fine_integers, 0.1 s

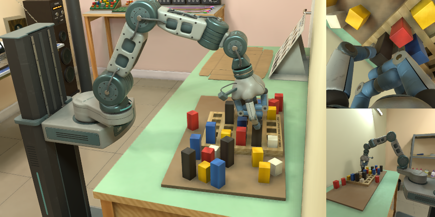R 674 -12 970, 27 3 -96, -11 99 0, 28, tips 0 -24 158, -16 0 128, 0 23 158, 22 0 96. Base. Camera 803 -1115 1536, -34 84 -42, 94 35 -7
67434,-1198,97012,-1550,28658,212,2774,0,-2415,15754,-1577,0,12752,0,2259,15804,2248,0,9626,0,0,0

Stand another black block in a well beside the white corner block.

67424,-1197,97015,-1549,28653,212,1274,0,-2456,15673,-1900,0,12487,0,2120,15663,2335,0,9858,-1,0,-3
